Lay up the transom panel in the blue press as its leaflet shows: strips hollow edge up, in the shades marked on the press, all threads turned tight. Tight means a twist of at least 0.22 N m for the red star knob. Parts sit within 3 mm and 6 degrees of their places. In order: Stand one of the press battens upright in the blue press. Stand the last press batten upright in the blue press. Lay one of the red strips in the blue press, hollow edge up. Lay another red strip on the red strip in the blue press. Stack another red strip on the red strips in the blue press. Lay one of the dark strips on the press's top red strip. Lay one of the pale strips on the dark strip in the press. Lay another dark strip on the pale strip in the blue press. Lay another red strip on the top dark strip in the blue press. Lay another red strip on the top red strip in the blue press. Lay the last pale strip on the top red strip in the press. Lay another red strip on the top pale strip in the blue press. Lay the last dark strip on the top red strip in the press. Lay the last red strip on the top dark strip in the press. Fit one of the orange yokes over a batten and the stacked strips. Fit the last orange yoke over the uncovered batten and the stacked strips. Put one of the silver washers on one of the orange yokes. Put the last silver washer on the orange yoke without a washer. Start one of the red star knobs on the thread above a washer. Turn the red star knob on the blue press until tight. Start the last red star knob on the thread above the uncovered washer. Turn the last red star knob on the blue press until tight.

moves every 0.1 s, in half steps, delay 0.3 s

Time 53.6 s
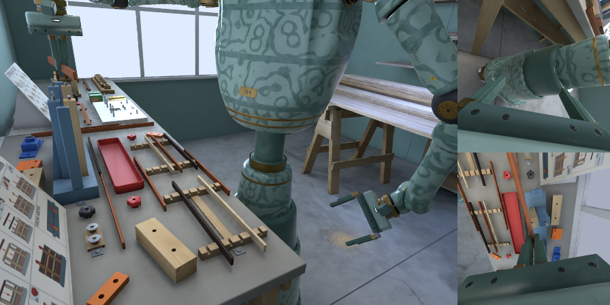C523 R391528444498600503419500441005e410475513 L590632425425562523477443579110e621529394

R484518518498504499500
hold
R499500502
hold
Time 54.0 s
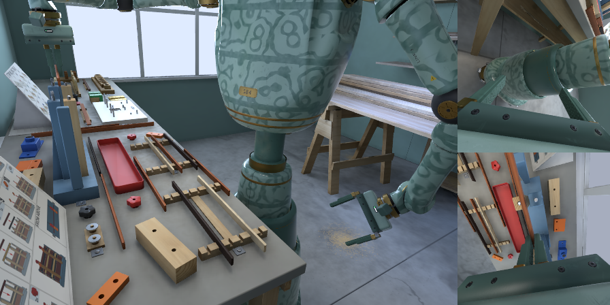C523 R381535455500600501413501450005e411477520 L590632425425562523477443579110e621529394

hold
hold
R501506498498500499500
R501514498497500498500
R501526498494500498500
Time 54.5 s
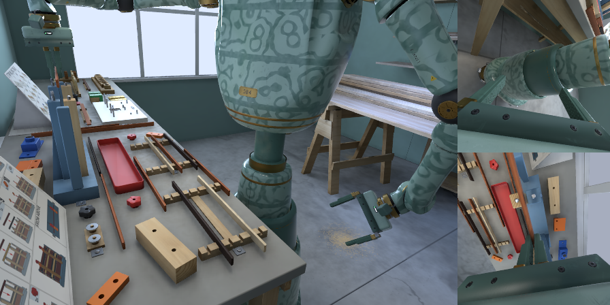C523 R380536456501600501413501451005e411477520 L590632425425562523477443579110e621529394

R502534497494500498500
R501532498494500498500
R500524500
R498516503
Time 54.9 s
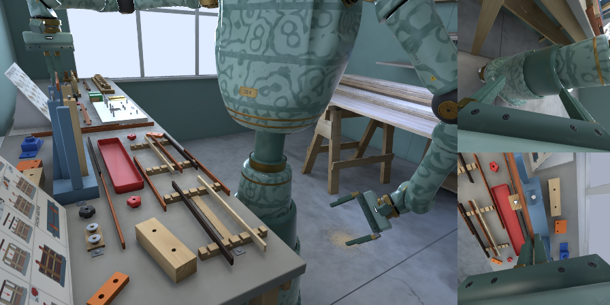C523 R380540455502600498413501451005e412478521 L590632425425562523477443579110e621529394

R499514504
R498512506502498501500
R498512506504500501500
R496512505506500502500
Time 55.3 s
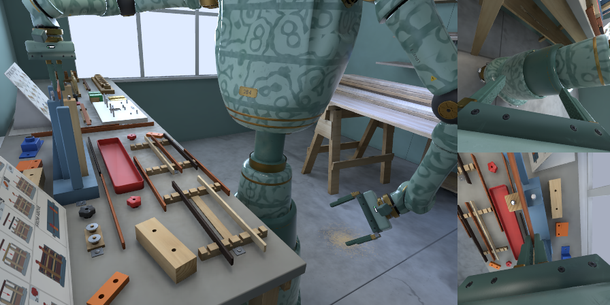C523 R380545455503600496413500451005e412480521 L590632425425562523477443579110e621529394

R495512506505500504500
R495508506
R495508506503500502500
hold
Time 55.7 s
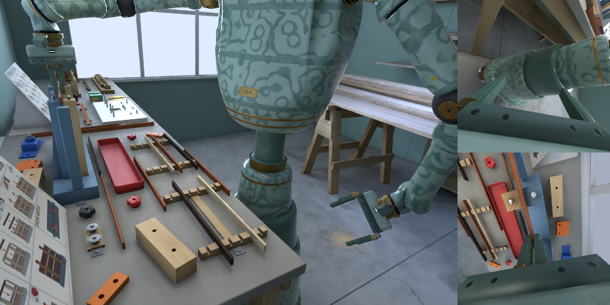C523 R380547456502600499413501451005e412481520 L590632425425562523477443579110e621529394

hold
R495500506
hold
hold
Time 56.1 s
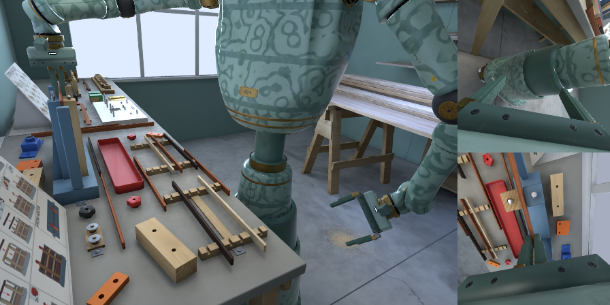C523 R380548456501600500413501451005e412482519 L590632425425562523477443579110e621529394

hold
R496502505
R499508502
R501522498
R501550498
R501578498
R501594498
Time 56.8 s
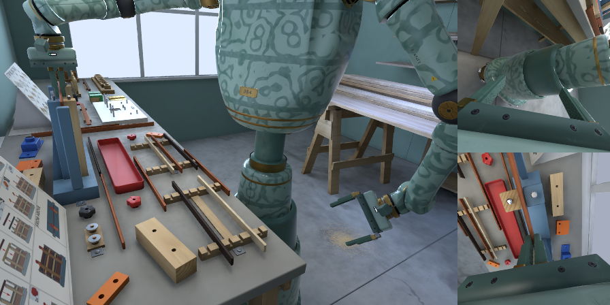C523 R380549456500600501413500451005e412482519 L590632425425562523477443579110e621529394

R500598500
R500598500
R500600500
R500600500
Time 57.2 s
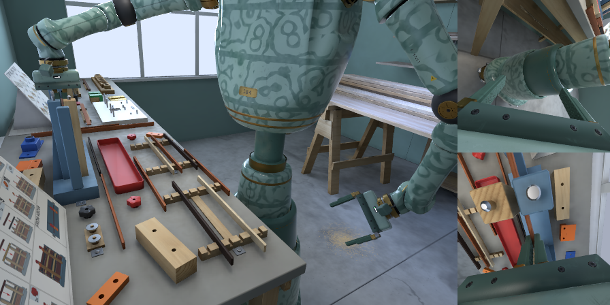C523 R381566455501600501413501451005e412488516 L590632425425562523477443579110e621529394

R500600500
R502592501e515544458
R502578501
R500554500
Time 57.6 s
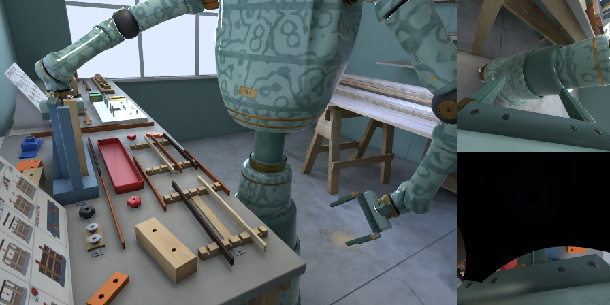C523 R380587455501600500413501451005e415498510 L590632425425562523477443579110e621529394

R500534500
R500516500
R501508498
hold
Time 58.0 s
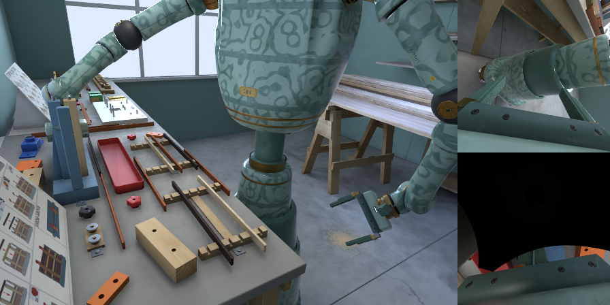C523 R380602456501600500413501451005e418506502 L590632425425562523477443579110e621529394

hold
R500500500500500500500
hold
hold
hold
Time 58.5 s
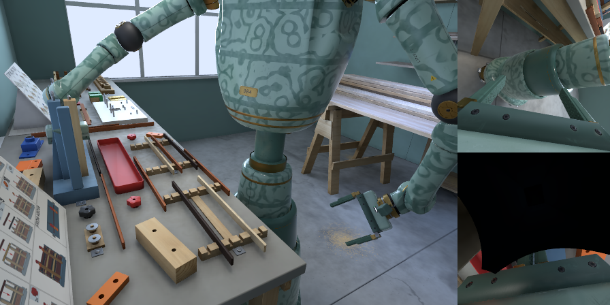C523 R380603456500600501413500451005e419507501 L590632425425562523477443579110e620529394

R500500500500500500513
hold
hold
hold
hold
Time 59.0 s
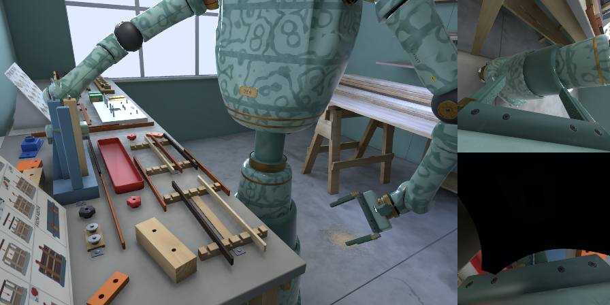C523 R380603456500600501413500451016e419507501 L590632425425562523477443579110e621529394

hold
R500496500
R502492501
R505474504
R515458510500500500522
R540458524
R566466536
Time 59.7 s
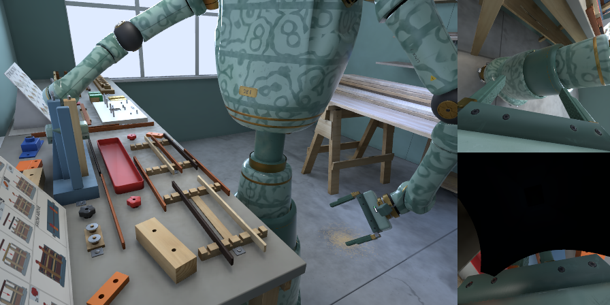C523 R380603456500600501413500451018e418507502 L590632425425562523477443579110e621529394

R585474541
R597480535
R606486514
R607488487
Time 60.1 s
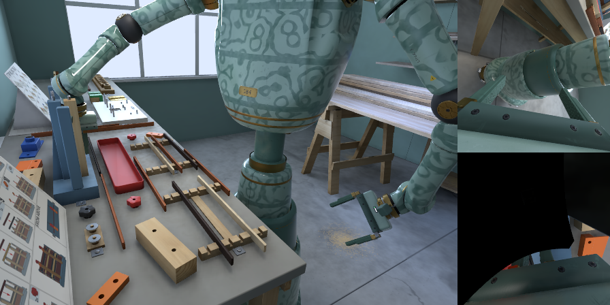C523 R388595460499600501413500451018e416500514 L590632425425562523477443579110e621529394

R607490467
R604490455
R600486446
R597484441
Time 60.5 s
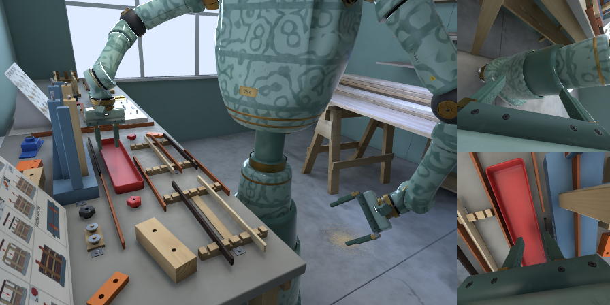C523 R409591463499600501413500451040e417497523 L590632425425562523477443579110e621529394

R590486443e500524444
R579488450
R554492466
R531496483
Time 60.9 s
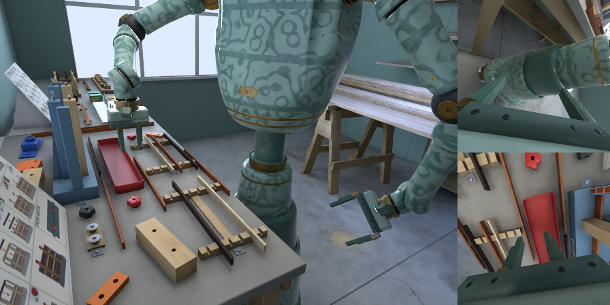C523 R430588453499600501413500451040e417502516 L590632425425562523477443579110e621529394

R512498494
hold
hold
hold
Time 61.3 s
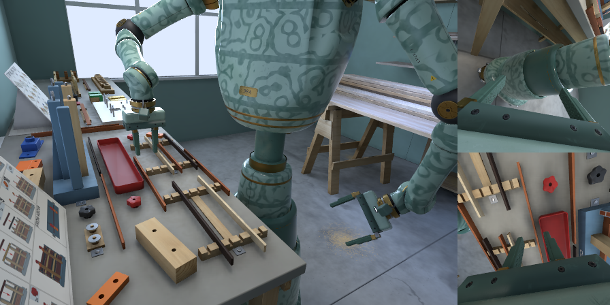C523 R443587445499600501413500451040e418506507 L590632425425562523477443579110e620529394

hold
R500508500498500499472
R500518500
R500536500
R501552498
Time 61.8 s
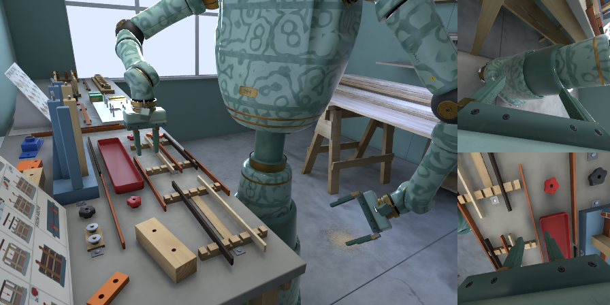C523 R443587445500600501413500451039e418506507 L590632425425562523477443579110e620529394

R503562500
R500560500
R500552500
R500540500
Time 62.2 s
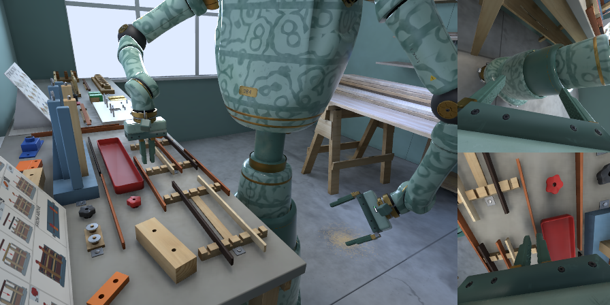C523 R443596445500600501413501451012e420509506 L590632425425562523477443579110e620529394

R502524501
R502512501
hold
hold
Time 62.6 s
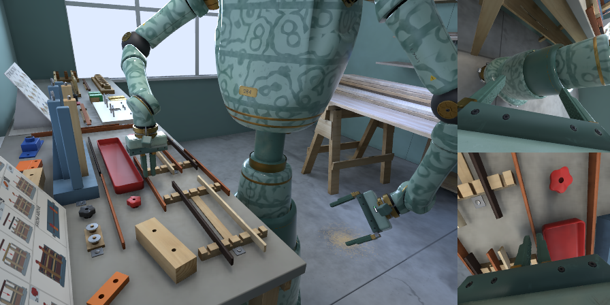C523 R443606445500600501413501451012e423514504 L590632425425562523477443579110e620529394

R500500500
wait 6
R498500499
R498502499
R500506500
R502508501
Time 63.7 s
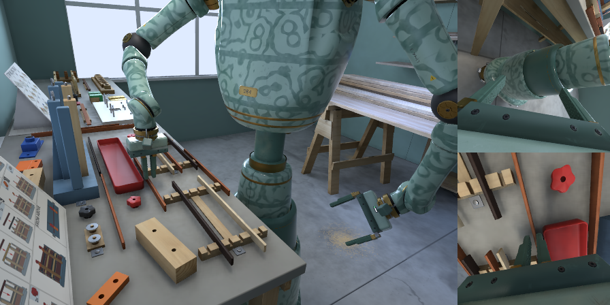C523 R443607445500600500413500451012e424515504 L590632425425562523477443579110e620529394

R500510500
R499510502
R499510502
R500510500
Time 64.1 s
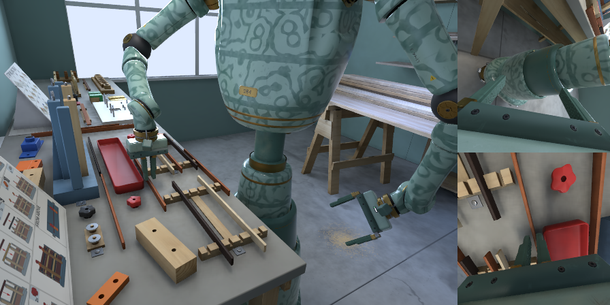C523 R443608445500600500413500451012e424516503 L590632425425562523477443579110e620529394

R500510500
R500510500
R502508501
R502508501
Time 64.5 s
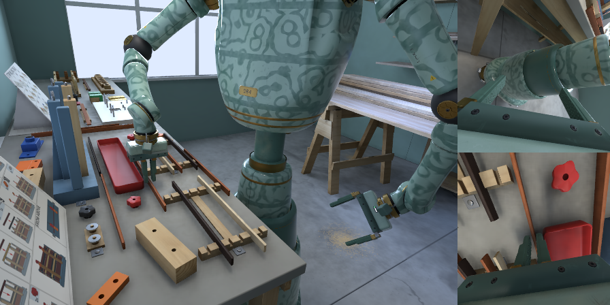C523 R443611445500600500413500451012e425517503 L590632425425562523477443579110e620529394

R500506500
R500504500
hold
hold
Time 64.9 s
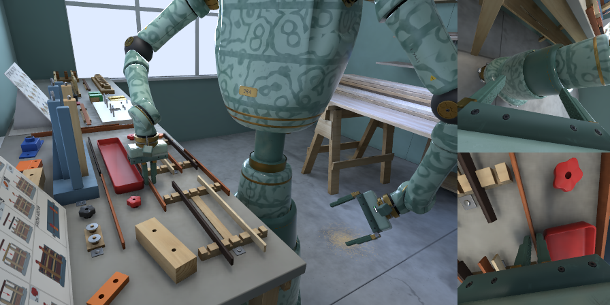C523 R443613445500600500413500451012e426518502 L590632425425562523477443579110e620529394

hold
R500500500500500500488
hold
hold
hold
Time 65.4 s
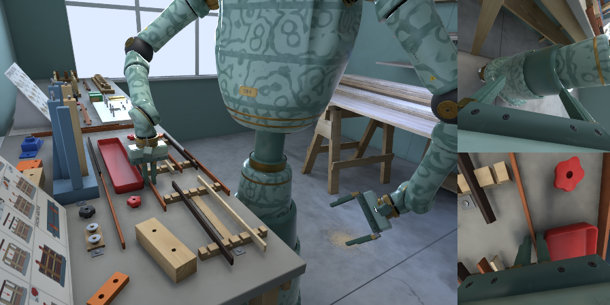C523 R443613445500600500413500451012e426518502 L590632425425562523477443579110e620529394

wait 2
R500494500
R500486500
R499468502
R499450502
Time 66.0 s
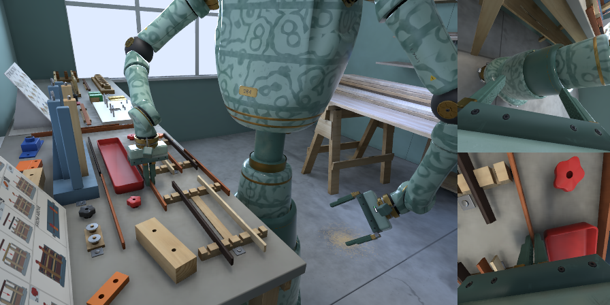C523 R443613445500600500413500451005e426518502 L590632425425562523477443579110e620529394

R492434501
R481424505
R464418510
R452410513
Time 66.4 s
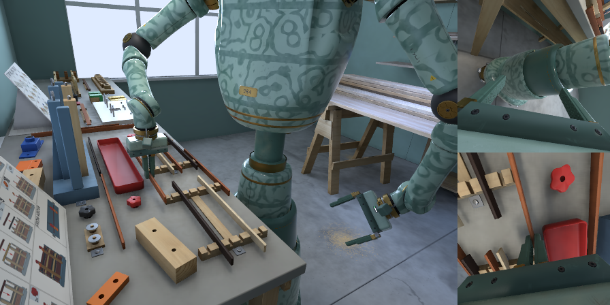C523 R443605445500600500413500451005e424515504 L590632425425562523477443579110e620529394

R445406515
R441404517
R440408519
R438408518
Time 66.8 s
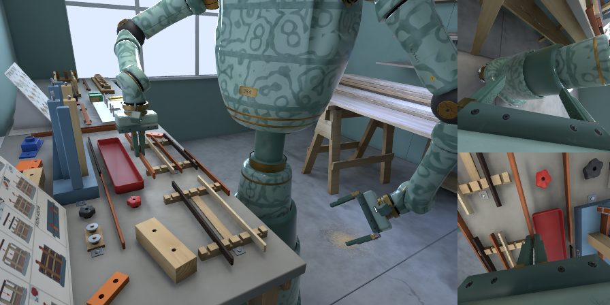C523 R435587447500600500413500451005e418505510 L590632425425562523477443579110e620529394

R434410517
R429414516
R426416516
R425416515
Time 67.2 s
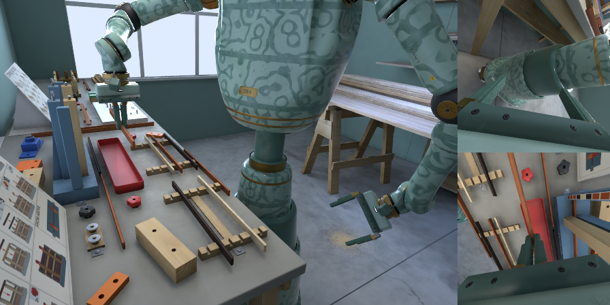C523 R422568451500600500413500451005e414493518 L590632425425562523477443579110e620529394

R428416514
R426418516
R420428514
R416446513
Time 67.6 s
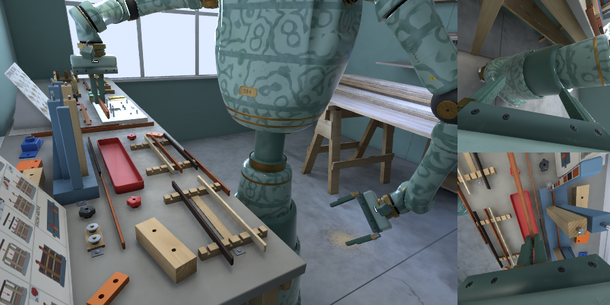C523 R407550454501600500413501451005e413483524 L590632425425562523477443579110e620529394

R414472509
R417496506500500500500
R440520502496500499500
R468534498494500498500
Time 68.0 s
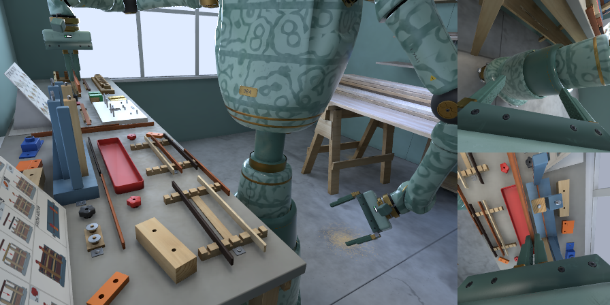C523 R390536457501600500413501451005e413478525 L590632425425562523477443579110e620529394

R488536499496500499500
R498530499497500500500
R500524503
R499518504
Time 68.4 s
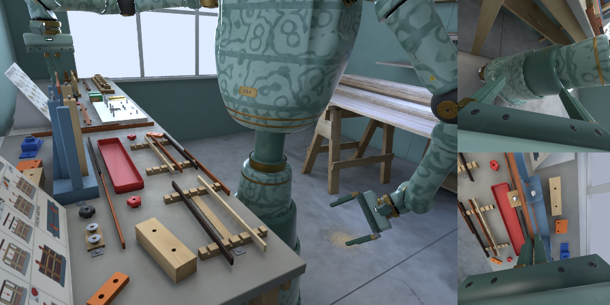C523 R379541457503600498413502451005e412480521 L590632425425562523477443579110e620529394

R498514506502500501500
R498512506502500501500
R496512505503500502500
R495514506503500502500
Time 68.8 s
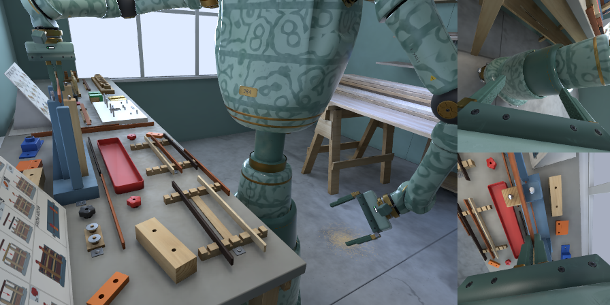C523 R379545457503600497413501451005e412482522 L590632425425562523477443579110e620529394

hold
R495512506503500502500
hold
R493504505500500500500
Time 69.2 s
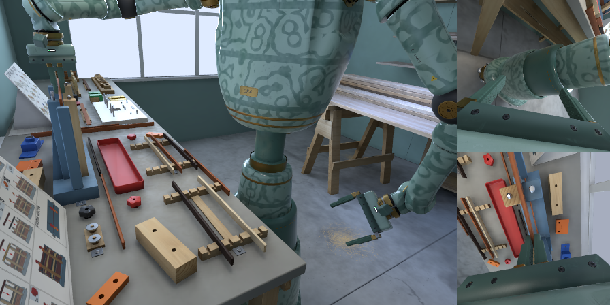C523 R379547457501600499413501451005e412482521 L590632425425562523477443579110e620529394

hold
hold
hold
R495502503
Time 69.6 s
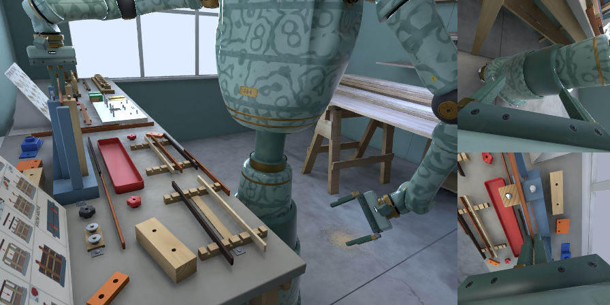C523 R379548457501600501413501451005e412483520 L590632425425562523477443579110e621529394

R497506500
R498516499e498498496
R500546497
R500570497
R500590497
R498594499
R500596500
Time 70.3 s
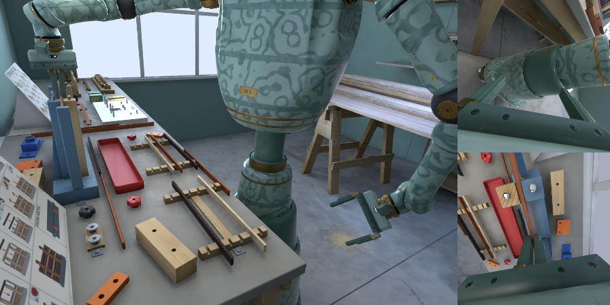C523 R379552457501600500413501451005e412483520 L590632425425562523477443579110e620529394

R499594502
R499596502
R500592500
R500584500
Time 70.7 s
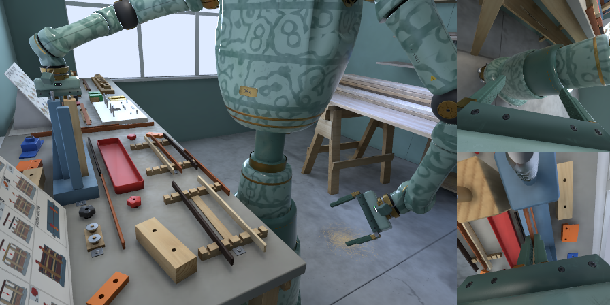C523 R380571457502600501413502451005e413492515 L590632425425562523477443579110e620529394

R500570500
R500548500
R500528500
R500514500
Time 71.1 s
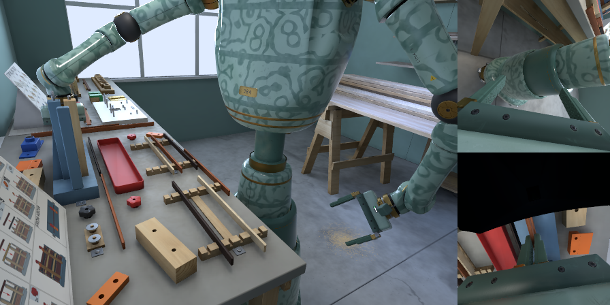C523 R379591457501600500413501451005e416501508 L590632425425562523477443579110e621529394

R500508500
hold
hold
hold
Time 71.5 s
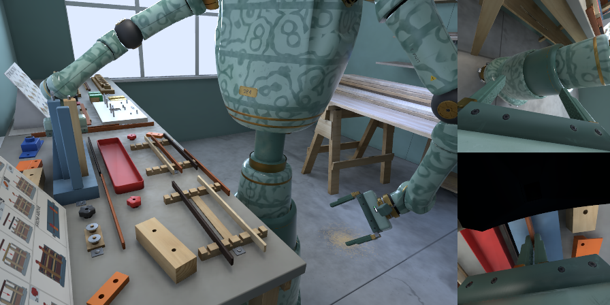C523 R379598457500600501413501451005e418506505 L590632425425562523477443579110e621529394

R501500498498500499513
hold
R500500500
hold
